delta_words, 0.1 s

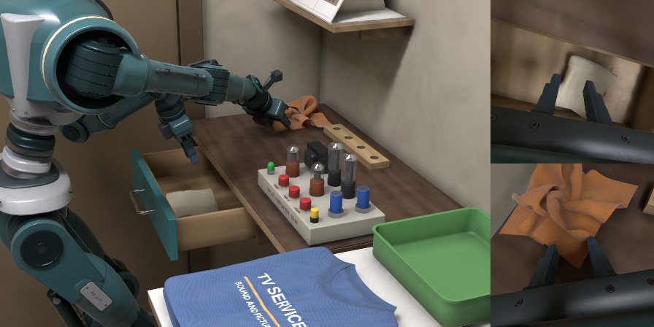R 88 742 1939, 42 66 63, 83 0 -55, 41. L -140 747 1718, 31 94 14, 37 1 -93, 34. Base. Camera 1567, 0 41 91, 100 1 0

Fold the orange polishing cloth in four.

R right 4 down 8 away 5 tipaway 0 L right 0 B500500500
